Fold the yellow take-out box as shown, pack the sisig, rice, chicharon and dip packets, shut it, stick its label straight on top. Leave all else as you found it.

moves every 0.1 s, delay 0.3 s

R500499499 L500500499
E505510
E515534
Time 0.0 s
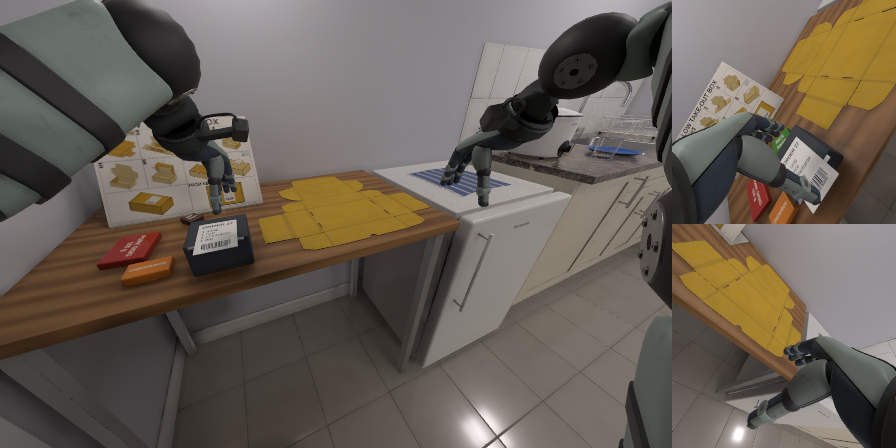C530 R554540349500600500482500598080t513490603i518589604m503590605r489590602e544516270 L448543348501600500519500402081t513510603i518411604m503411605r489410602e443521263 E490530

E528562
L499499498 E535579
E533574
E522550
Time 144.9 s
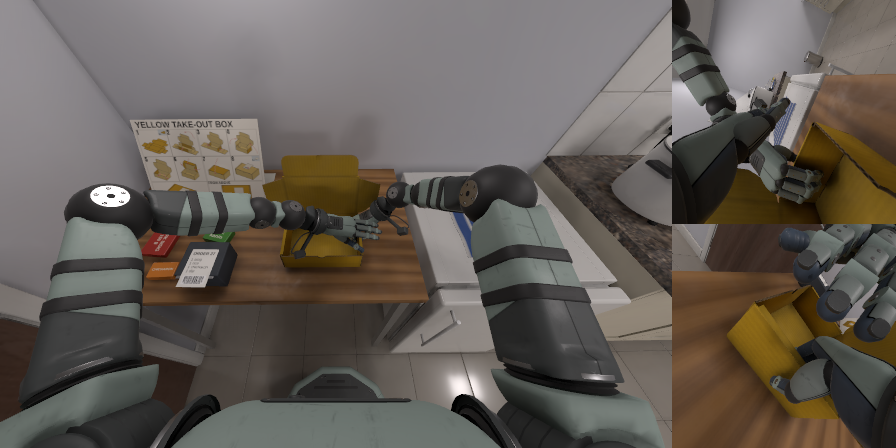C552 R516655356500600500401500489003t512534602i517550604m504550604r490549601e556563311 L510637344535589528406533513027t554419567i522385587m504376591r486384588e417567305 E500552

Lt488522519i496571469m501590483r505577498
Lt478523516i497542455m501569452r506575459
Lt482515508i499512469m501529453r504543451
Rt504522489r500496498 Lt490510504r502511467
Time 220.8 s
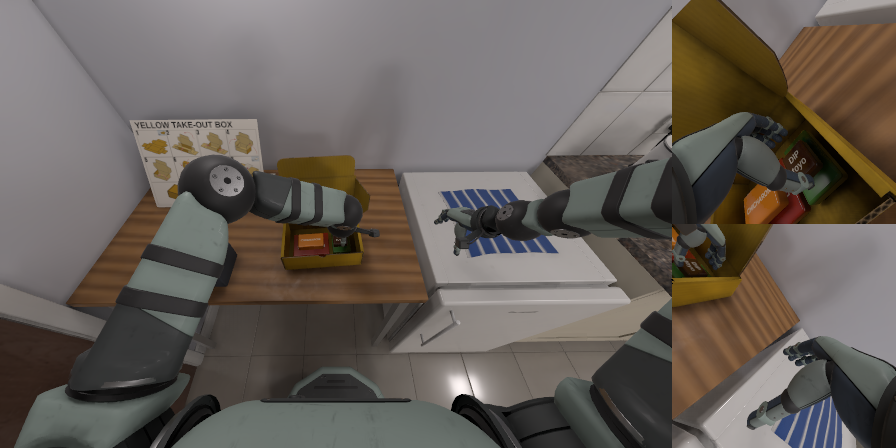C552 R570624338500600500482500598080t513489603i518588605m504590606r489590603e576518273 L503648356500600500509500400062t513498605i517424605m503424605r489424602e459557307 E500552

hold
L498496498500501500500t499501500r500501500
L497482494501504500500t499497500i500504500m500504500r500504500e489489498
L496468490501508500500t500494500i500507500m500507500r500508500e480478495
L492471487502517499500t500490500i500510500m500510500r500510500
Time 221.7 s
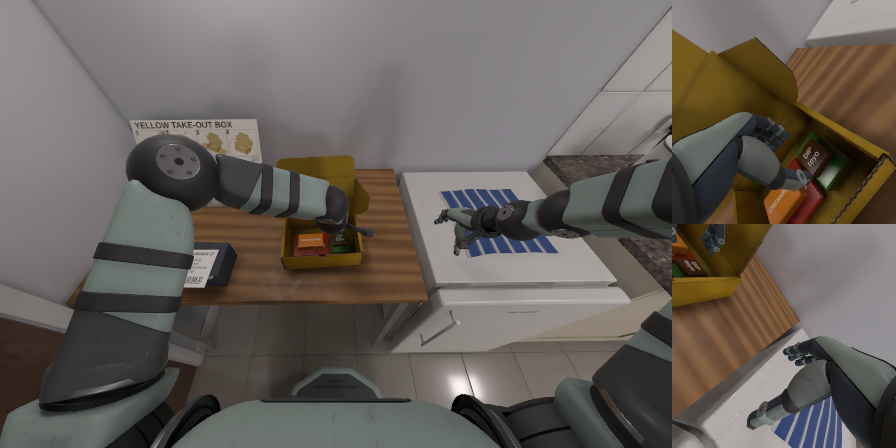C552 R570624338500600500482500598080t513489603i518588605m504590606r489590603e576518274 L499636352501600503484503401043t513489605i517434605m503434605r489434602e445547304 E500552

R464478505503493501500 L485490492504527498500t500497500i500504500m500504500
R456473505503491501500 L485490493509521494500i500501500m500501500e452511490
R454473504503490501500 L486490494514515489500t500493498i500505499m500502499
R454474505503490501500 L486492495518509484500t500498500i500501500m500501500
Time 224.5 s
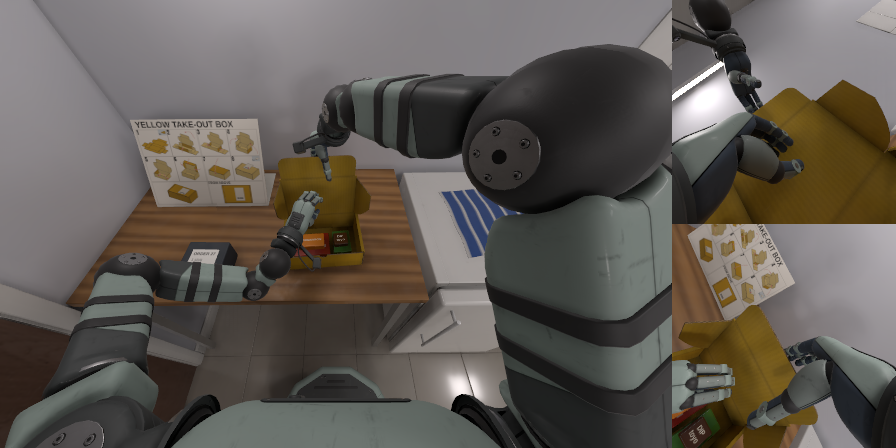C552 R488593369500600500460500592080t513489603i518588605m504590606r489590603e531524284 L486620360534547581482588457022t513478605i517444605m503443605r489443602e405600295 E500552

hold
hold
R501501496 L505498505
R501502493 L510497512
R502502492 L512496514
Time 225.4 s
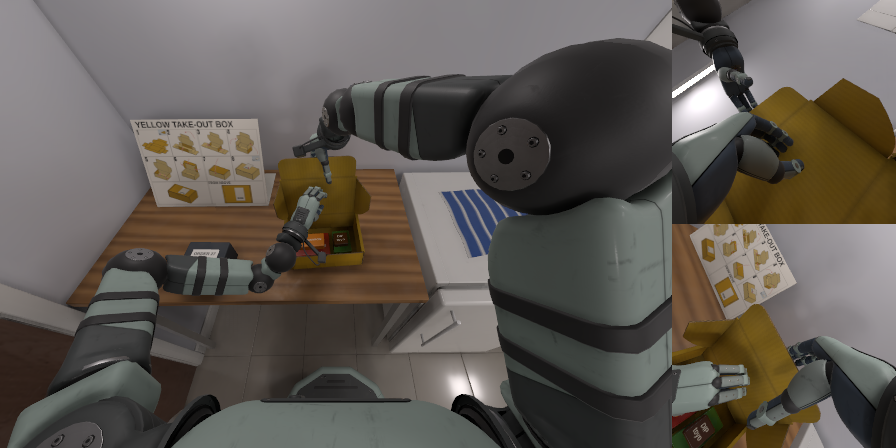C552 R488594367500600500460500592080t513489603i518588605m504590606r489590603e532523282 L490619365534547581482588457022t513478605i517444605m503443605r489443602e408599297 E500552

R504506478510496504500e515487488
R506511475512495506500 L501500499r500497501
R505515476512495506500 L501502500
R504518481511496505500 L500506501r499494502
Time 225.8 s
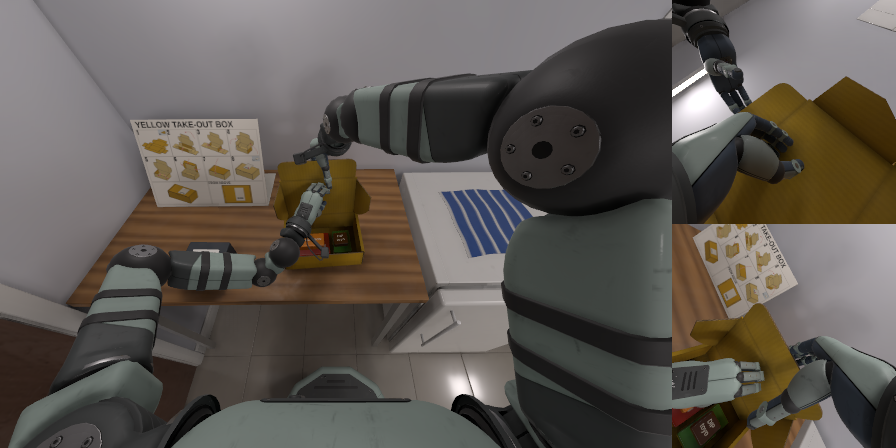C552 R489595361498600506459494591080t513489603i517590604m504590606r489590603e536519278 L491618367534547581482588457022t513478605i517444605m503443605r490446601e409599298 E500552

R503519485508496505500i501497501 L500509502r499493503
R503520488504496503500 L500513502r499493503
R503522490501496500500i501495502 L500516502
R503524493i501495502m500499500 L499517501r499494502
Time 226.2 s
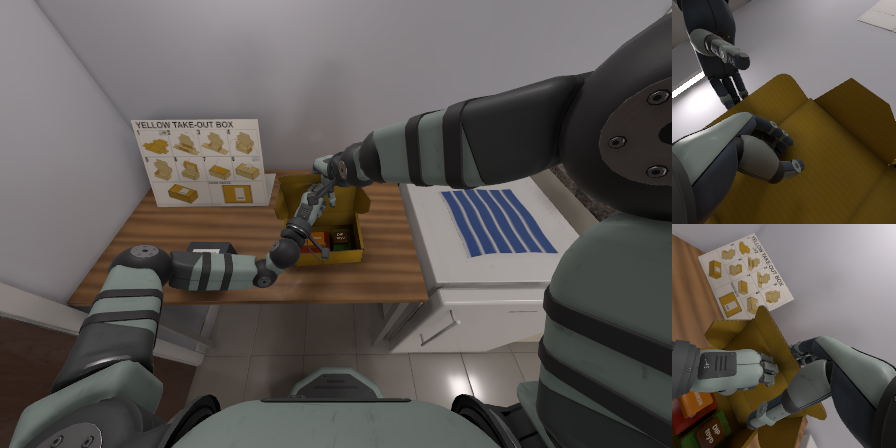C552 R490601354489597523455475585080t513489603i517592603m504590606r489590603e539516277 L491619367534547582482588457022t513478605i517444605m503443605r490446601e410600299 E500552

R501525495i501495502m500498500 L498517498r499496501
R500519498498501499500 L494513488
R500513499i500497501 L490508478r499500499
R500510499498501499500i500501500m500496501 L487505473r500503499e487508488
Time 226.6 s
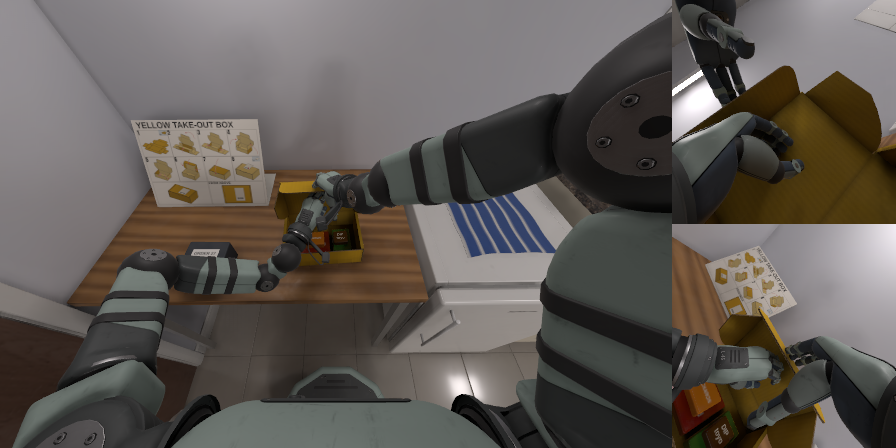C552 R491609351486596525452471583080t513489603i518590604m504592605r489590603e539519280 L490626367534547582482588457022t513478605i517444605m503443605r490440603e411604299 E500552

R500510500497501499500i500502499m500495501 L487504473r501504499e484512484
R500513504496502498500i500503499m500494501 L488502473r501503499e482515480
R499517508494503497500e496512514 L488500474e481516476
R498517512493504497500e501515519 L488499474e481514474
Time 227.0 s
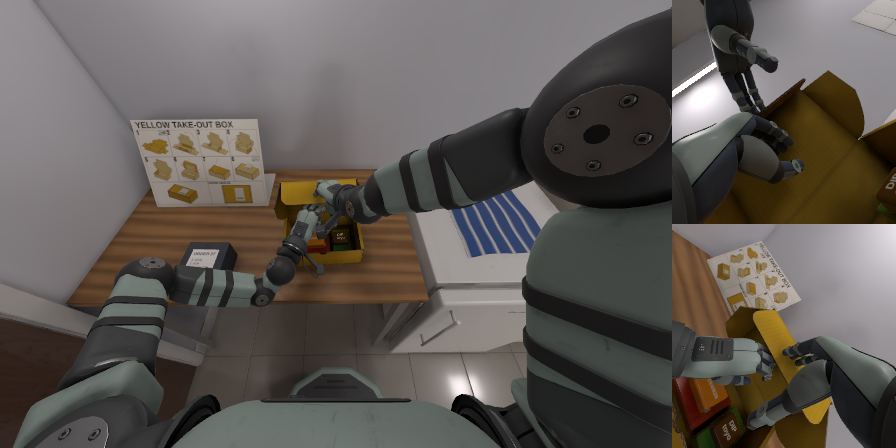C552 R491613350486596525453471583080t513489603i518586605m503593604r489590603e537520281 L487629359534547581482588457022t513478605i517444605m503443605r489440603e408606295 E500552

R499513512494504498500m500501500r500495501e501513516 L486498473500501500500e480507476
R502502499499500500500m500502500r500495501 L479494472498507501500e468485474
R504490486503496502500 L471491471497513502500e456461470
R504478485504495503500 L467489470497516502500
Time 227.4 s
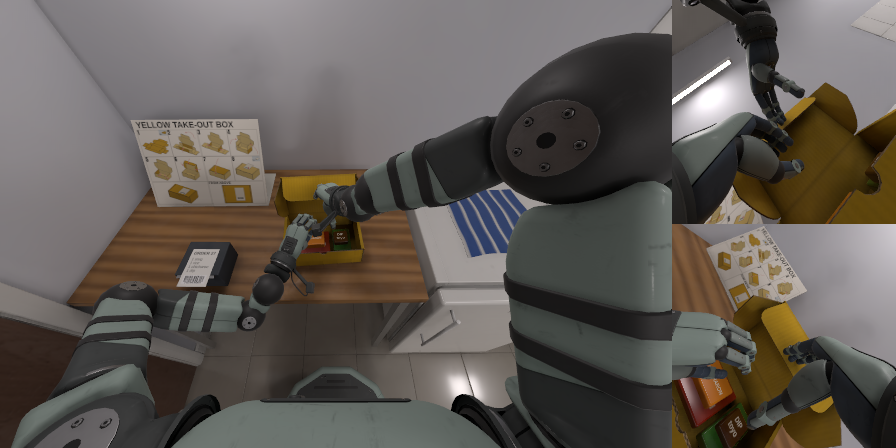C552 R490618354490597521455477587080t513489603i518589604m503587605r489593601e537524286 L481630348534547581482588456022t513478605i517444605m503443605r490443602e400613285 E500552

R503472491504495502500m500501500 L469489472496515501500
R502470500502499501500r500501500 L482494483497509501500
R503469507 L495499494
R519472507496497498500 L501500500500501500500
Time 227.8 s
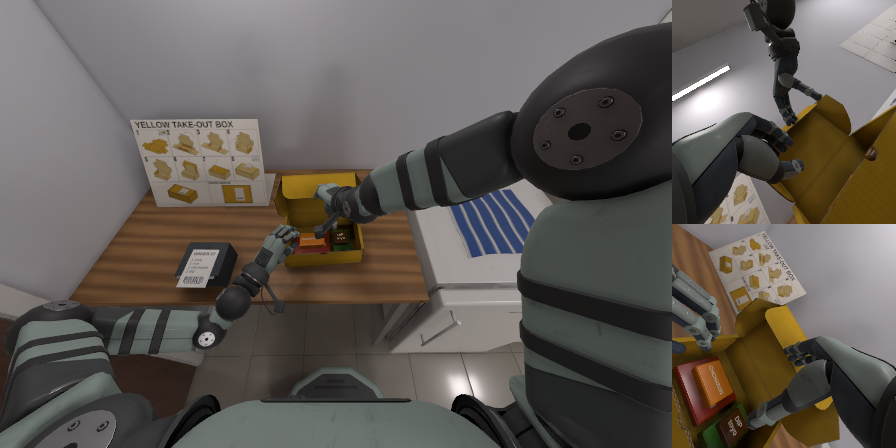C552 R491612351487596523452473584080t513489603i518589604m503589605r490588602e542519282 L468626333547551572471586457022t513478605i517444605m503443605r490443602e379595265 E500552

R536476503494491496500t500503501i499498500m500498500r500498500 L500498502499501501500
R539483505495491498500i499497501m500497500r500497500 L492489507494503506500
R533490510497493499500 L483480511488505511500
R526497519500495500500t500506501i500495501m500497500r500498500 L476477513484506514500
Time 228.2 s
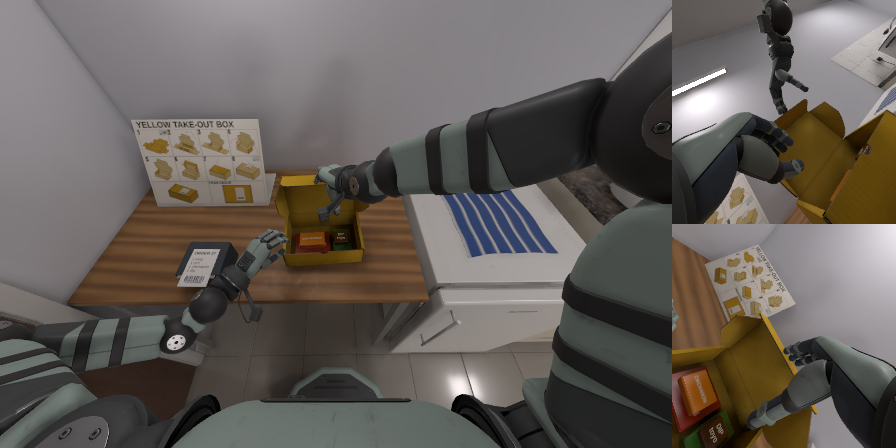C552 R496600353488597520448476582080t513489603i518589604m503589605r489589602e552515277 L465625330551553568468585457022t513478605i517444605m503443605r490443602e378593262 E500552

R521503529502498502500t500506500m500495500r500496500 L473478514483506515500
R520508536503500504500t500507500i500495500m500493500r500494500 L472479516483506516500
R522510541504500505500t500508500i500494500m500491500r500491500 L472478518481506517500
R522509538504500505500t500505500i500491500m500495500r500490500 L475476520481505517500t500502500i500498500m500498500r500498500
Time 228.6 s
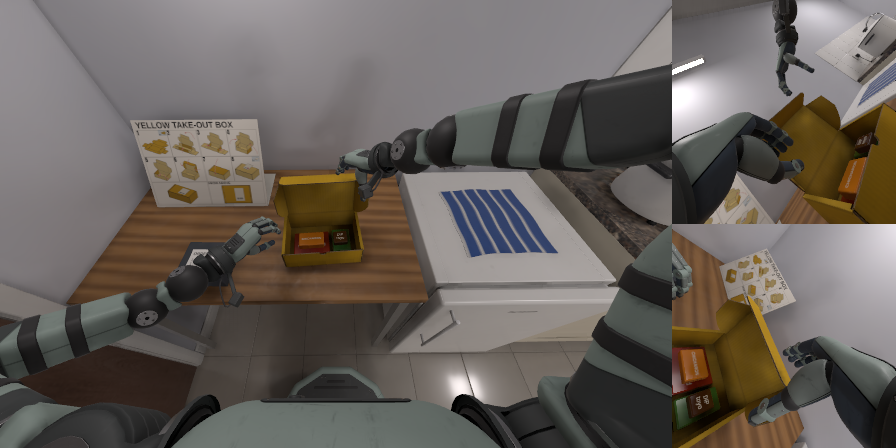C552 R508596358488598516441480578080t513493604i517585605m503586605r490586602e559517279 L458619335546569555454572448022t513478605i517444605m503443605r490443602e373583252 E500552

R514505522503500503500t500505500i500497500m500495500r500495500 L489477526485499512500t500505500i500495500m500496500r500495500
Rt500504500i500497500m500495500r500496500 L504481533490492507500t500502500i500498500m500499500r500498500
Rt500504500i500499500m500499500 L515484539494487504500t500504500i500496500m500497500r500497500
R500498497t500515500i500492500m500496500r500499500 L520485543497484503500t500501500i500499500m500499500r500499500e527480547
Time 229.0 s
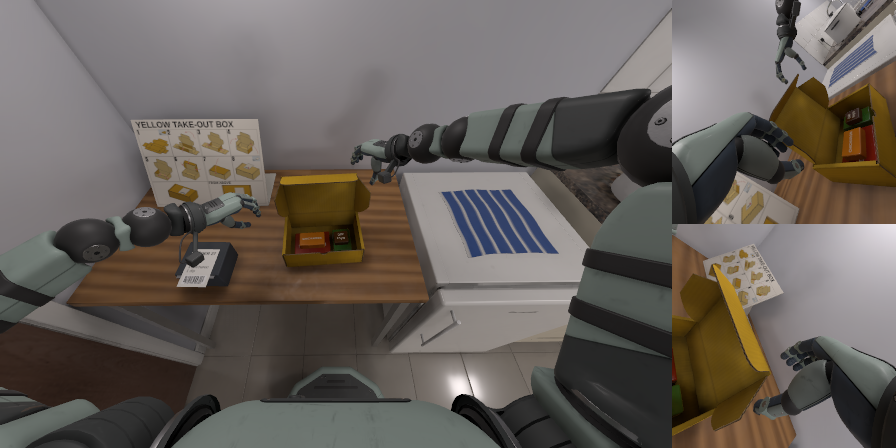C552 R517601376481596521442472576061t513503605i517575606m503577605r490575602e566528290 L444608343528592528435540435024t513479605i517443605m503442605r490442602e375572258 E500552

Rt500501500i500499500m500499500 L522485545498484502500t500505500i500495500m500495500r500496500e532482546
Rt500504500i500499500m500497500 L521488541498485501500t500507500i500493500m500493500r500493500e532484539
Rt500493500i500502500m501500500 L514492523499491501500t500510500i500490500m500490500r500490500e521491523
Rm500501500 L505497505t500509500i500491500m500491500r500491500
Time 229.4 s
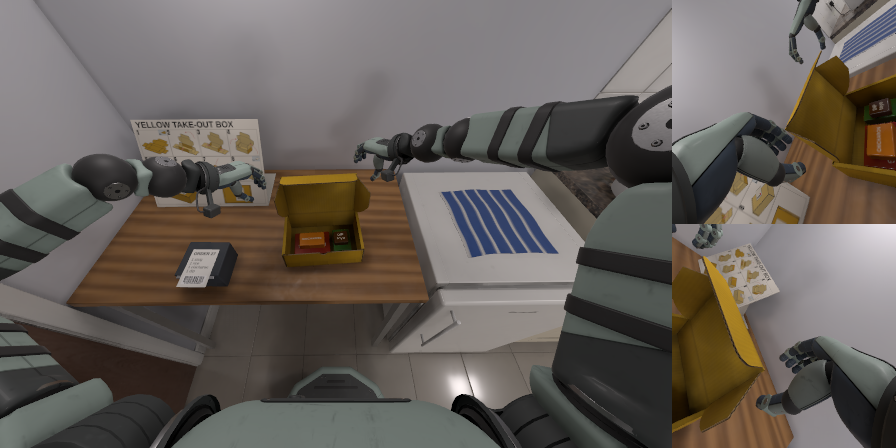C552 R517600376481596522442471576047t513512605i517571606m503573605r490573602e566528291 L450601361518595524448531420031t512482605i517439605m503439605r490439602e386563278 E500552

Rm500501500
hold
hold
hold
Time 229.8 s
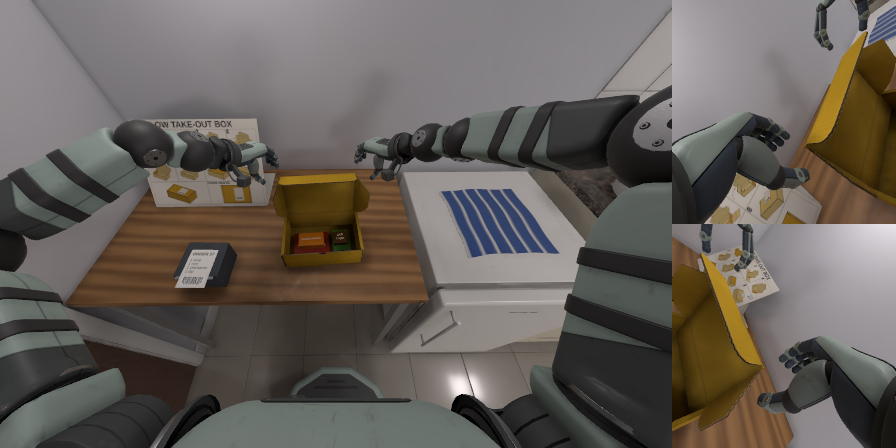C552 R517600376481596522442471576053t513507605i517572606m504573605r490573602e566527289 L454598370515596524457528414051t512492605i517429605m503429605r490428602e391560283 E500552

L501501501
R501500500
hold
hold
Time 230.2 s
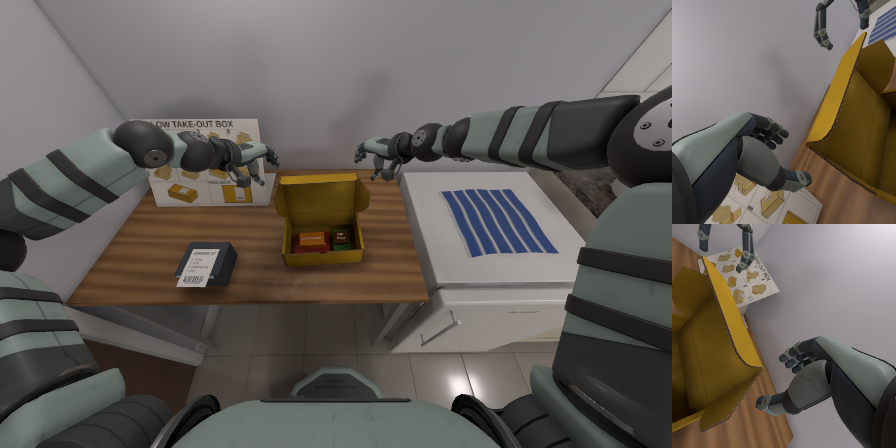C552 R517600376481596522442471576054t513506605i517572606m503573605r490573602e566528290 L454598370515596525457529415054t512494605i517427605m503427605r490427602e391560284 E500552

hold
R501501499 L502501499
R500511502 L508511500
R498523504 L514523500
R498529502 L513530499
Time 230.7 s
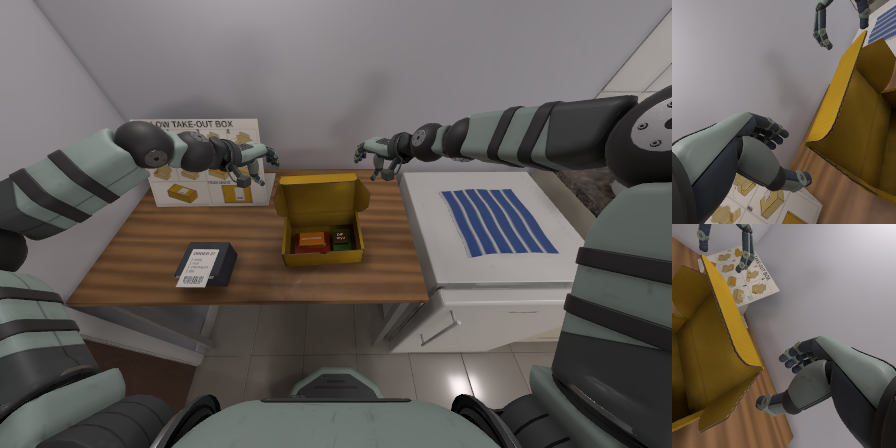C552 R517600377481596522442471576054t513506605i517572606m503573605r490573602e566528290 L454599370515596525457529415054t512494605i517427605m503427605r490427602e391560284 E500552

R497527498 L508530497
R491518491 L509521493
R485510485 L512510490501501499500
R482506482t500503500m500499500 L513506489
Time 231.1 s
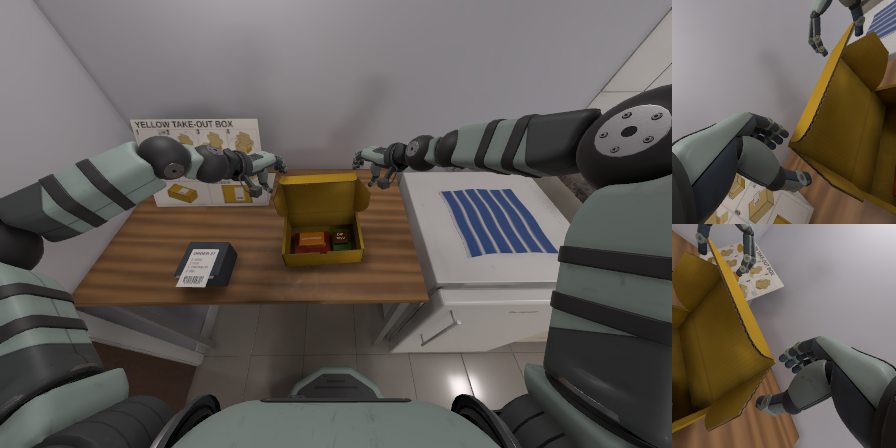C552 R516611378481596522442471576054t513506605i517572606m503573605r490573602e565533295 L458609370515596524456529415054t512494605i517427605m503427605r490427602e392564286 E500552

R483506483501499501500t500508500i500497500m500498500r500499500 L513506489t501499500i500501500m500501500r500501500
R491507486t501515499i500493500m500495500 L509507489501502500500t501495500i500502500r500504500
R498508487501498501500t502514498i500493499r500495500 L505508488501503499500t501490500i500505500m500503500r500506500
R500508486501497502500t501496500i500501500m499500500r500499500 L503508486501503499500t502483499i500509500m500504500
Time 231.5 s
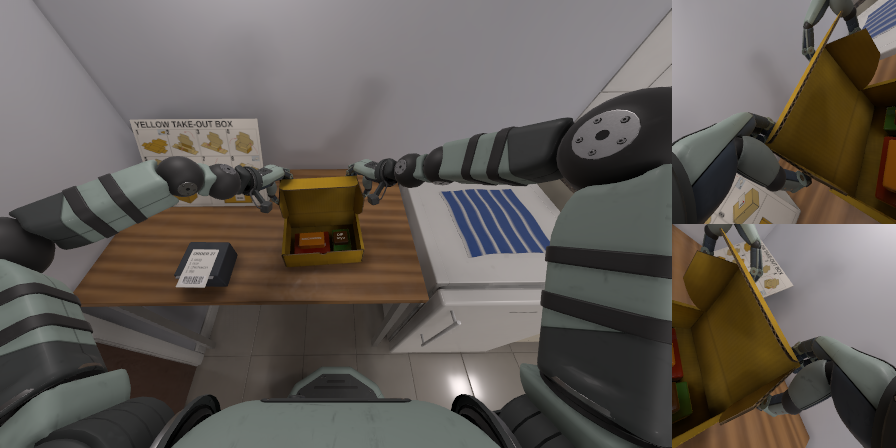C552 R511615373481596522442471576054t512506605i517572606m503573605r490573602e562533296 L462614368516595525456530415055t512494605i517427605m503427605r490427602e393566287 E500552

R501510486501497501500i501501500m500501500r500499500 L502510486501503499500i500509500
R501512487500498500500t501490500i501501500m500502500 L502512488500502500500t501491499i501509500m500505499r500502500
R501512489499499499500t501494500i501499500 L502514489498501502500t500499500i501506500m500502500r500502500
R501512489498499498500 L503514488t500502500i500501500m500499500r500501500
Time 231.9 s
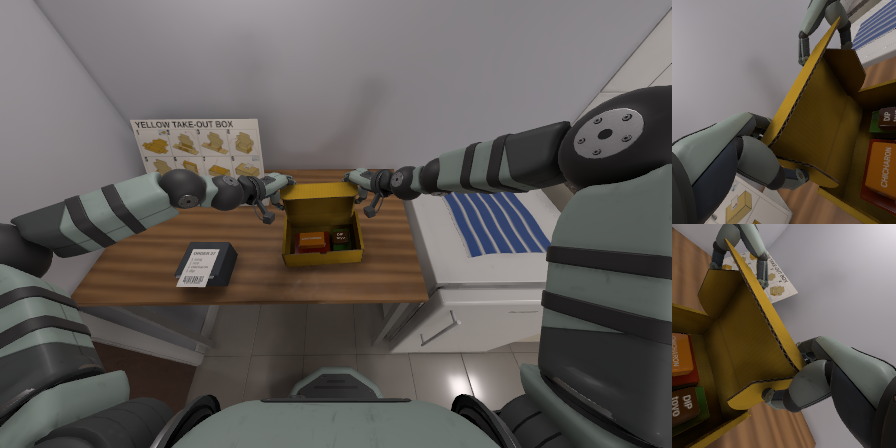C552 R509618368478595524441468574041t512516604i517570605m503569605r490570602e563533296 L465617363518595527454532417046t512488604i517428605m503430605r490432602e391568286 E500552

R501512490498499498500t502499500 L503514488498501502500m500499501e500506501
R501513490498500498500t501501500i500499500r500499500 L502514489497501502500t500501500i500501500m500498500r500499500e501508503
R501513492t501508500i500497500m500498500r500496500 L502513492497500502500i500502500
R501512493499500498500t501513500i500494500m500497500r500495500 L502513493498499502500t501501500i500501500r500498500
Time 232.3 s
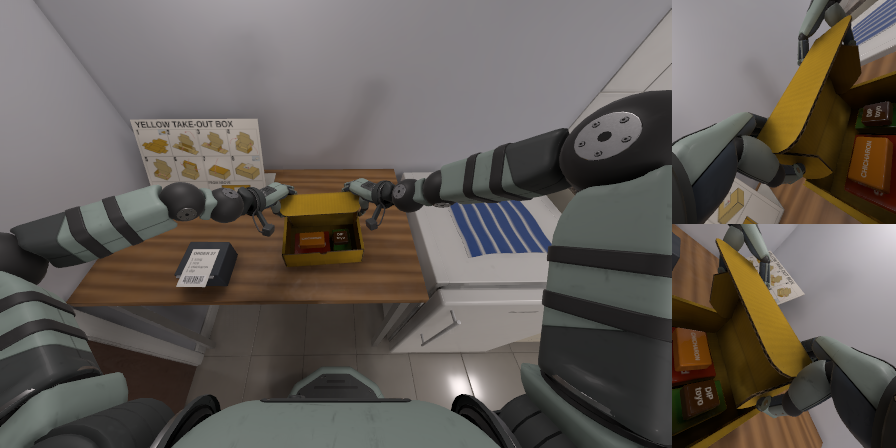C552 R509623363478595522439469572054t512505604i518572605m503571605r490571602e564534296 L465621359519595526452532418039t512483604i517429605m503433605r490434602e389570284 E500552

R501514493t500510500i500494500r500497500 L502515493t501502500i500501500m500498500r500498500
R502518493500501501500t500499500i500498500m500501500r500502500 L501518492501500500500t501505500i501498500m500495500r500494500
R503517493502501503500t500493500i500501500m500503500r500504500 L501520492503500499500t501505500m500495500r500495500
R508496498502501502500t500493500r500504500 L501514495502499499500t501504501i501499501
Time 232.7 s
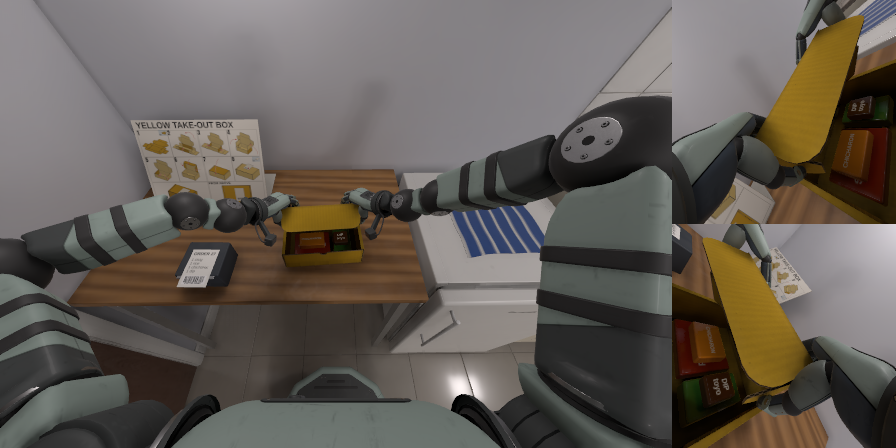C552 R509628360480596521438471573050t512509604i518573605m503569605r490568602e563535298 L465627355517596524452529417044t511485604i516426605m503431605r490433602e388573284 E500552

R513471503t501498500i500497500m500499500r500499500 L500506498
R509459502499502499500t501500500i500498500m500499500r500499500 L501503498500500501500t501500501
R501462497498505499500t500498500i500501500m500503500r500504500 Li500504500
R489474492494511497500t500498500 L501502499t501500500i501501500
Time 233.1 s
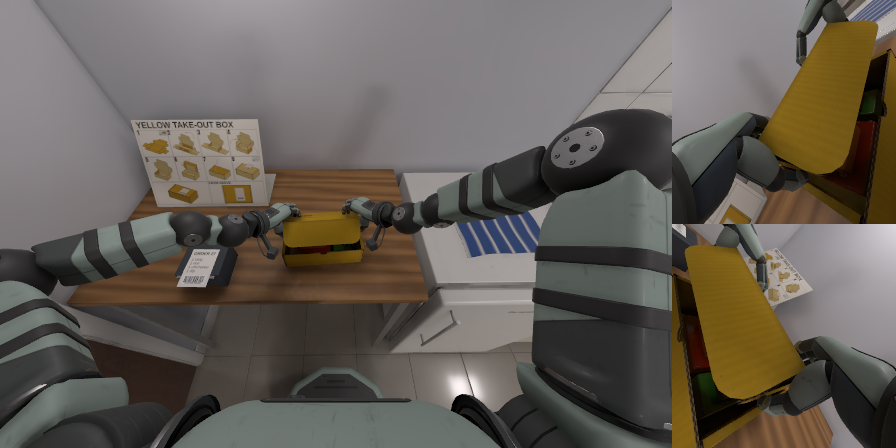C552 R511632357477595523440467573054t512506604i517574605m503571605r490570602e566538299 L466633353519594527453533418056t511492604i517421605m503426605r490428602e387577282 E500552

R481487488490518495500t501500500i500501500m500503500 Lt501493500i501505501m501503500r500501500
R477494485489521495500t501499500i500501500m500503500r500503500
R477495485489522495500
R479495486489523495500t500498500i500502500m500503500r500502500 Lt501497500i500506501m500503500
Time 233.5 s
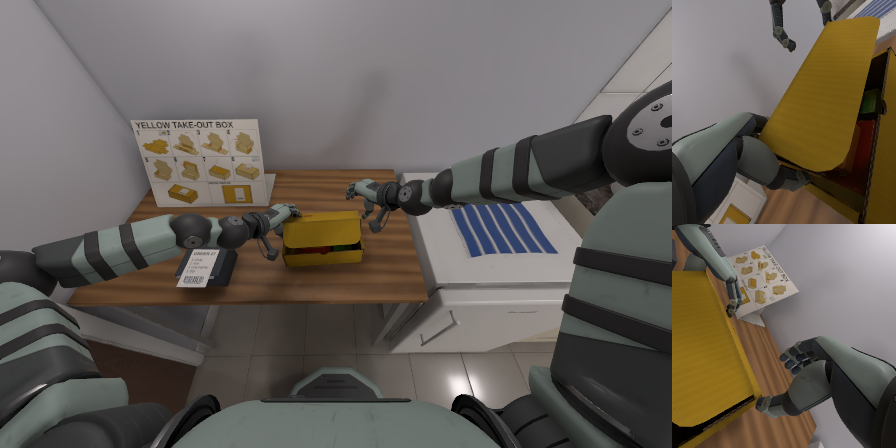C552 R509616356483597520448474582057t511504604i517574605m503573605r490573602e557523287 L465633353519594528453533418058t512493605i517420605m503425605r490428602e386577282 E500552

R480495486490523495500t500499500i500501500m500501500e461499488 L501502499i500505501
R481499487491521496500t500498500i500502500m500502500r500502500e473505497 Lm500502500
R484506489492518497500e482511508
R492523494499510498500e489518519
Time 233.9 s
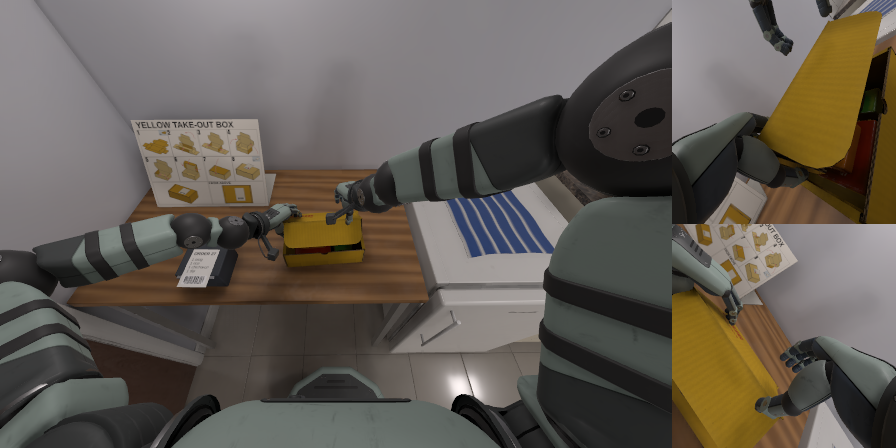C552 R500614349496600507477492597059t512503604i518575605m503576605r490576602e538519280 L466633353519594528453534418053t512488605i518420605m504426605r490428602e387577282 E500552

R498536498506503500500e494524526 Lt500500499i500504500
R501526499e498518519
R502509500502500500500e499508508 Lt500501500i500503500
R502501499501500500500 Lt501501500i500502500m500501500
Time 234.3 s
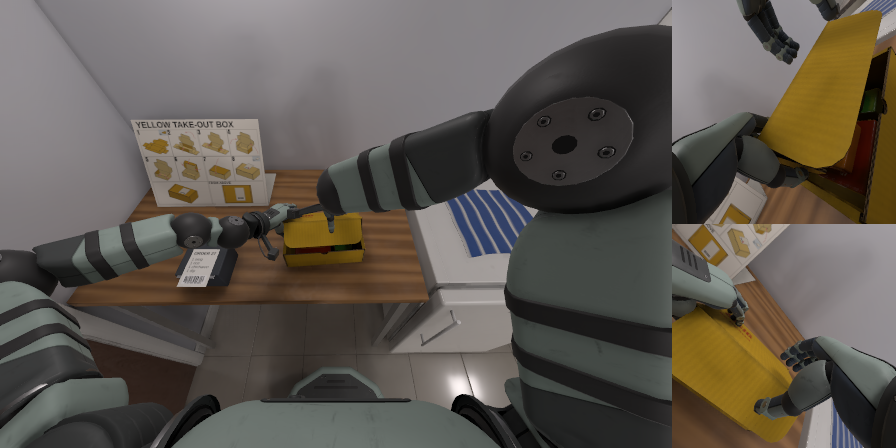C552 R495618346500600500498500600062t512502604i518577605m503577605r490577602e533523284 L466633353519594528453534418053t512488605i518420606m504426605r490428602e387577282 E500552

Lt501501500
Rm500499500 Lt501501500i500502500m499500500
L500500501498501501500t501502500i500501500
L493493509496505501500
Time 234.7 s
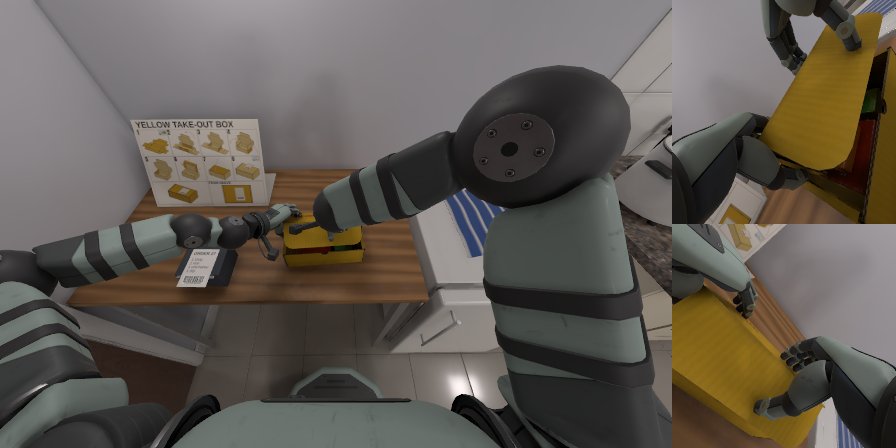C552 R494625346500600505498495600063t513501604i518577605m503578605r490577602e532527288 L466633353519594528453534418055t512490604i518420605m504426605r490428602e387577282 E500552

R501500499t500501500 L487488520494509502500m501500500
L487496530490516503500t500502500i500507500m501501500r500498500
L492507534486521503500
R502502500502500500500t500501501 L495511533486521503500
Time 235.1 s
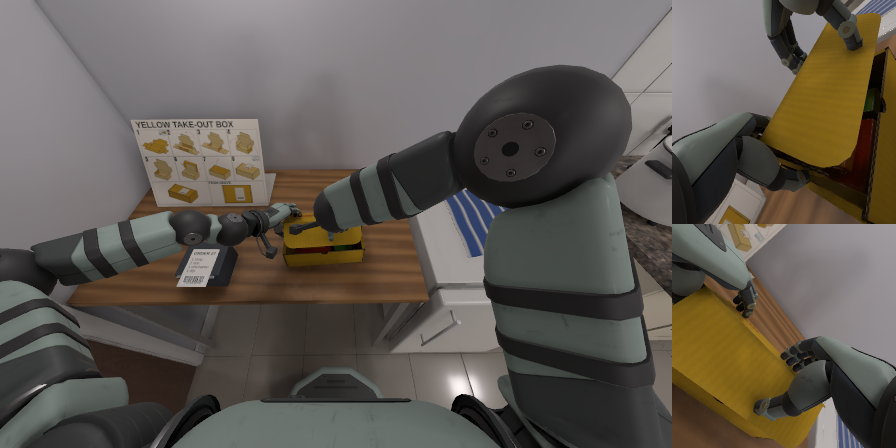C552 R494625346500600505498495600063t513501604i518577605m503578605r490577602e532527288 L465632354519595525450531419057t513492604i518420605m503426605r490428602e387576282 E500552

R503504500503500500500m500498501 L496511529487519502500m500501500
R502505500504500501500 L497516522490515502500e545498532
R502505501505500501500e499507506 L502531510495508501500e532509521
R501504502505500500500i500498500m500499500r500498500e500509509 L506535500499503501500
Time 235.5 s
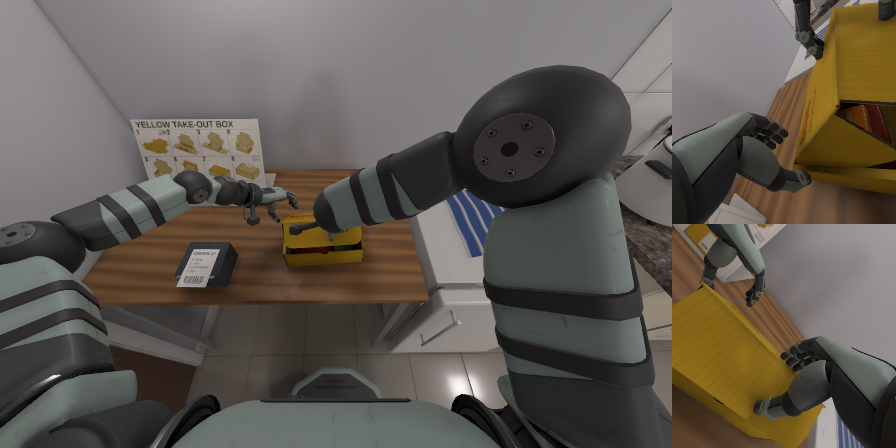C552 R495625346500600506498494600063t513501604i518577605m503577605r490577602e532527288 L460634367519598501429515432055t513494604i518427605m504426605r490427602e398572293 E500552

R501505503504500500500t500507500i500495500m500498499r500495500e501509510 L508522495
R500506504504500500500r500494500e500510509 L509505495
R501506505t500507500i500496500
R501506506t500507500i500496500m500498500r500499500
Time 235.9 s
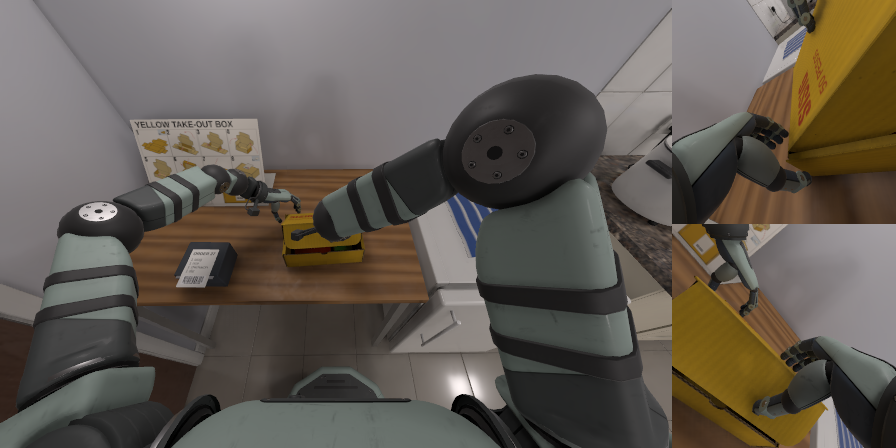C552 R494627347499599513498487599063t513501605i518576605m503576606r490576602e531530290 L461647372516598489419507442054t513494604i518427605m504427605r490427602e411576302 E500552

R501507506m500497500 Li500500501
R501509504502500500500t500505500
R501510501505500501500t499503500i500499501m500499501e495511508
R501509499506500501500t499501500i500500501e497511508 Li501500500
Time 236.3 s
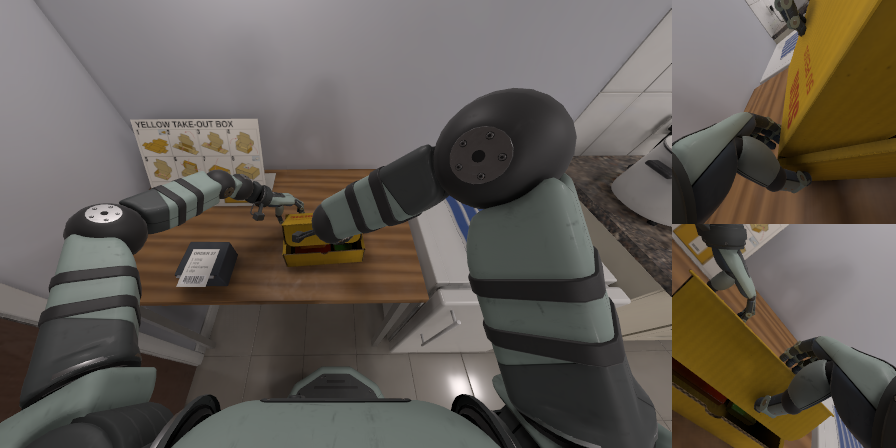C552 R494629349499599516498484599057t513504605i517572605m503575605r490572602e531532292 L463647372516598489419507442054t513494604i517427605m504427605r490427602e411575303 E500552

R501506499i500501500
Rt500501500
hold
Rm500501500 Li500501500
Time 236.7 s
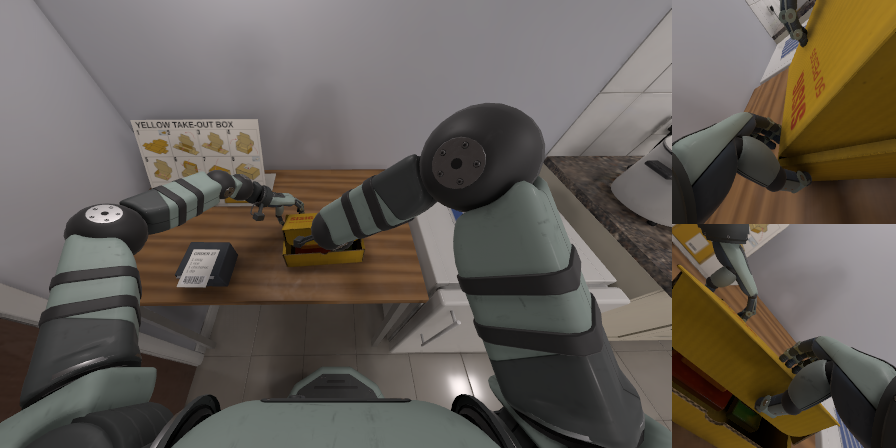C552 R494633350498598522498478598056t513504605i517572606m503573605r490572602e530536295 L463648372516598489419507442055t513494604i517427606m504427605r490427602e411576302 E500552

Rt500502500
hold
L501499498
Rm500499500
Rt501502500
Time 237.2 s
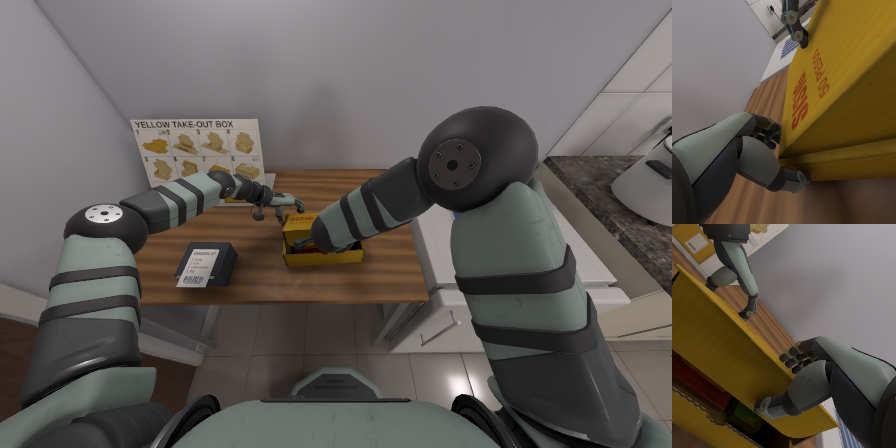C552 R494633350498597523498477597059t513502604i517573605m503574605r490572602e529536295 L463647371516598489419507442054t513494604i518427606m504427605r490427602e411576302 E500552

hold
hold
hold
R502507497507500500500e495511506 Li501501499
R503512494513500501500e488523511
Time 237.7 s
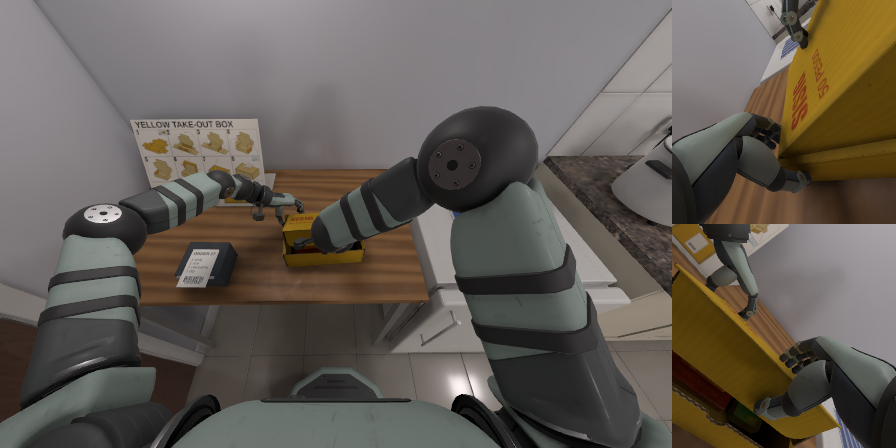C552 R494633350498597523498477597059t513501604i517573605m503574605r490572602e529536295 L463647371516598489419507442054t513494604i517427606m504427605r490427602e410575302 E500552

R502513492514500501500t499503501m500500499e486528512
R502512493513500501500e487529511
R502508493510500501500e490524508
R501503494e497515506 Li500501501
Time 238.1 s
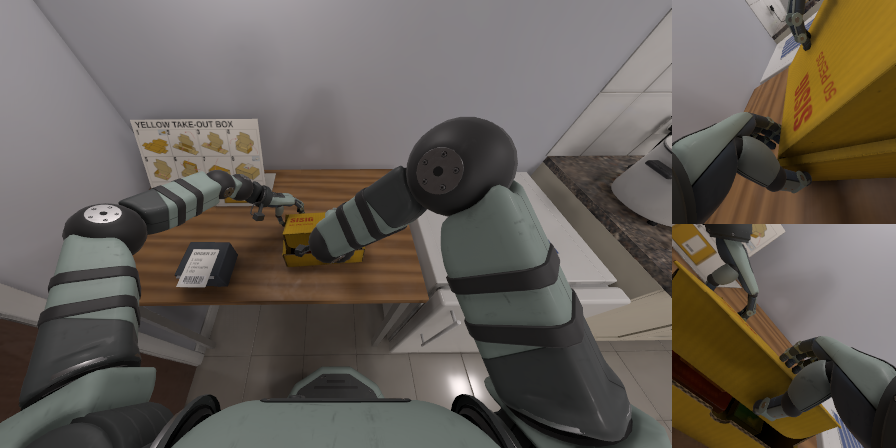C552 R495636349497595532498468595060t513501604i518573605m503574605r490572602e527540297 L462648371516598489419507442055t513494604i518427605m504427605r490427602e410575302 E500552

R501500495496499499500e517502508 L501498498
R500499497487497498500
R500499498483496498500t500502500m500499501r500500499
R499498497482496498500
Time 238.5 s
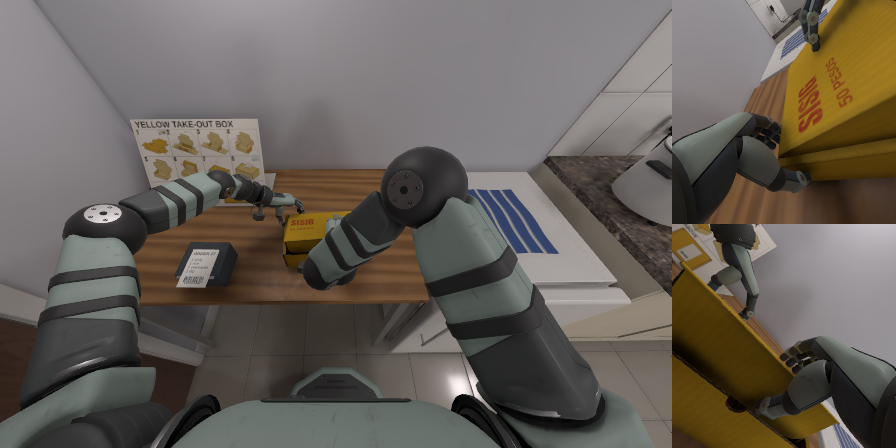C552 R495639347497590543498457590061t513501605i517574605m503575604r490573602e526549301 L463647371516598489419507442055t513494604i518427605m504427605r490427602e411575302 E500552

R499496496479497498500
R499496494475498498500t500501500i500502500m501500500r500504501e521490499
R500499491478499499500t500499500r500504501
R501503489483500499500t500499500i500503500
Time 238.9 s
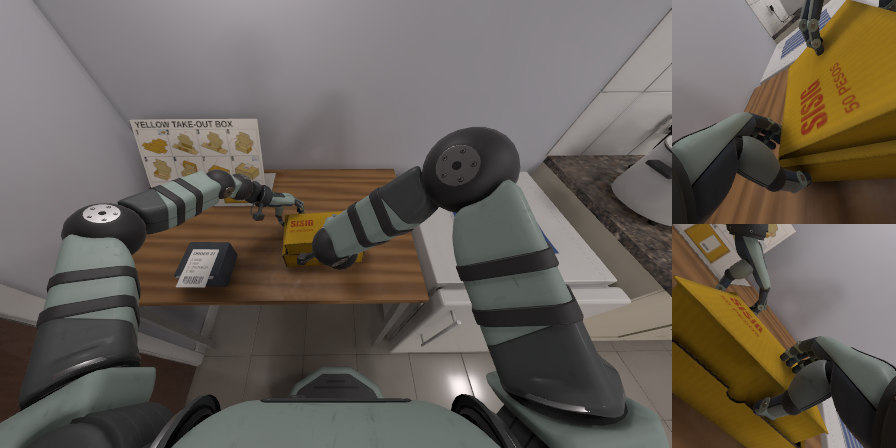C552 R494638346499598519492481598061t513502605i517574605m503577605r489573601e538542301 L462647371516598489419507442054t513494604i518428605m504427605r490427602e410575302 E500552

R502507490487500499500
R502508493490500499500m500497501
R502508496493500500500
R502507497495500500500m499497501
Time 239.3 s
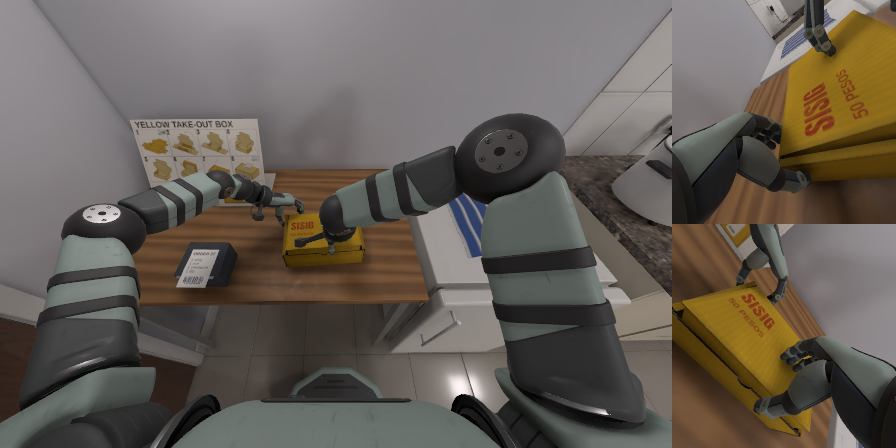C552 R494638342501600492491508599063t513502605i517576605m504579605r489577602e542541301 L462647371516598489419507442054t513494604i518428605m504427605r490427602e410575302 E500552

hold
R502503497
hold
Rm500498500
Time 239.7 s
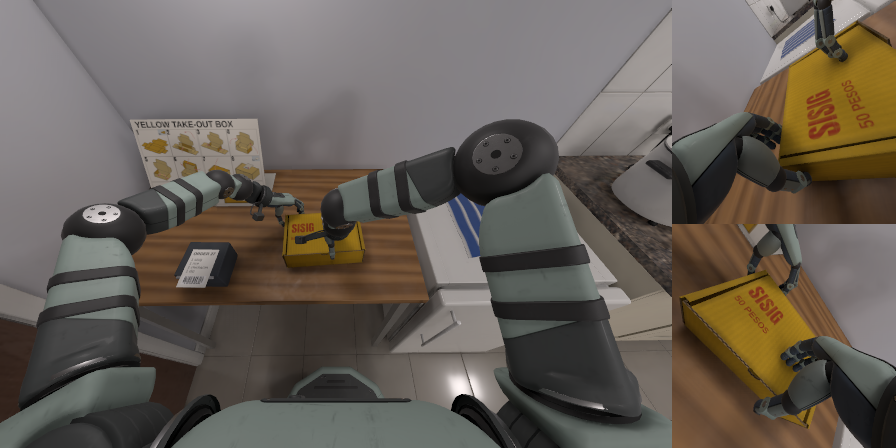C552 R494641340502598481491519598063t513502605i517577605m504577605r489577602e543543302 L462647371516598489419507442054t513494604i518428605m504427605r490427602e410575302 E500552

Li500499500
Lt500502500i500497500m500499500r500501500
Lt500507501i501492501m500495501r500514497
Lt500512500i501490500m501489500r501533482
Ri500499501 Lt500514499i502488499m501486500r502536466
Li501491498m501488499r502525462
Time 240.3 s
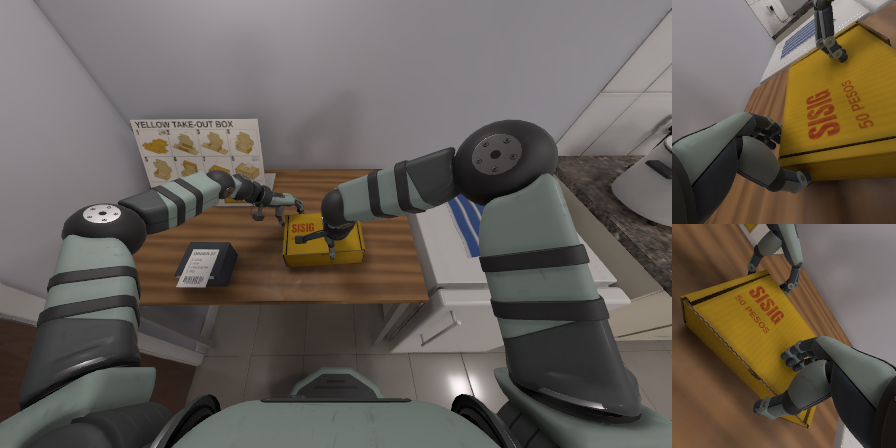C552 R494641340502598481491519598062t513501605i517578605m503576605r489577602e543543303 L462647371516598489419507442057t512495604i518425606m504427605r490427602e410575302 E500552

Rm500501501 Lr501509474
Ri500498500m500501500
Rm500501500 Lr500500495
R502501499m500502500 L500496500r500499496
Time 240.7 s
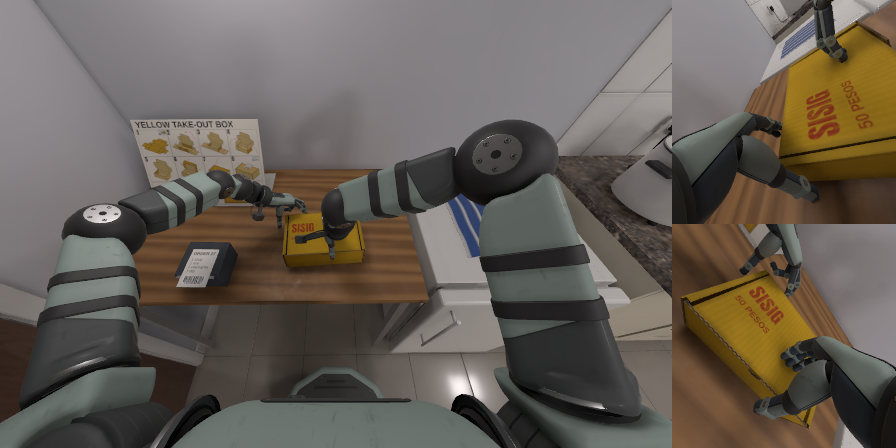C552 R494641340501598481491519598062t513501605i517578606m503575605r489577602e543543303 L462647371516598489419507442081t512509604i520411604m505412605r491467565e410575302 E500552

R505490500499496499500m500502500 L491481504
R509479504500490500500m500502500 L480467505501499500500t500494501i500502501m501502500
R513479508501482500500i500501500 L473468490504494499500t500491501i500505501m501506500
R517488511501476500500i500501500 L470478472507488499500t500489501i500508501m500509500
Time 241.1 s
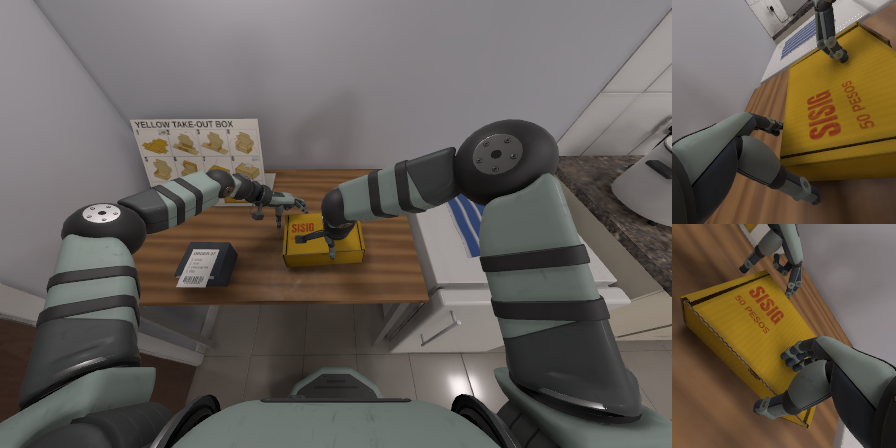C552 R495640340502598480490520597062t513501605i518577605m503576605r489577602e543543303 L462646371516598489419507442081t512510603i520410604m505410605r491467556e410575302 E500552

R518493512502474500500 L468484464508485498500t500489500i500510500m500510500
R518494513502474501500 L468485462508485498500t500489500i500510500m500511500
R519495514502473501500 L469486462508485499500t500495500i500510500m500511500
R520495514502473500500 L470487462509485499500t500495500i500505500m500507500
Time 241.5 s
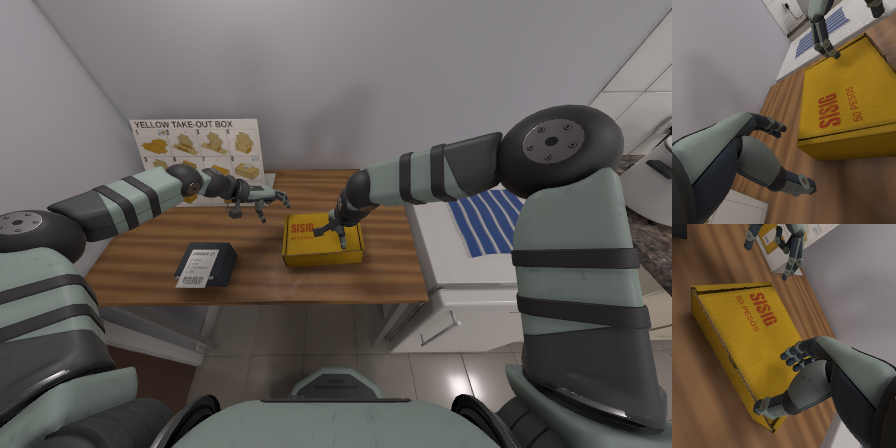C552 R501633345509598483458519589063t513501605i518577605m503578605r489577602e556539301 L447634364519598501429514431067t513498605i519419605m505419605r491466556e392568286 E500552

R520494514502473500500 L470487462509485498500t500496500i500505500m500505500
R519494513502474501500 L469487462508485498500t500498500i501500500m500501500
R518494513502474501500 L468487462508484498500t500491499i500505500m500504499r500500499
R519495513502473500500 L468487463508484499500t500499500i500501500m500501500r501500500
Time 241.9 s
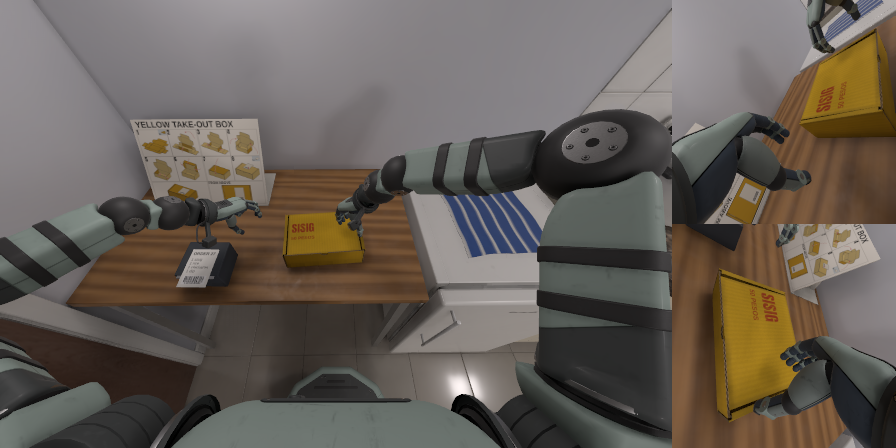C552 R509632351513599489429517569063t513501605i518577605m503578605r489577602e563539300 L435629350518597517445524420051t513492605i519428605m505429605r491466556e379570267 E500552

R520495513502473500500 L469487463509485499500t500498500i500502500m500502500r501500500e500529436
R519495513502474500500 L471488466508486499500t500503500i500501500r500500501
R519495513502474500500 L482492478504491499500t500502500r499500500
R518495512501475500500
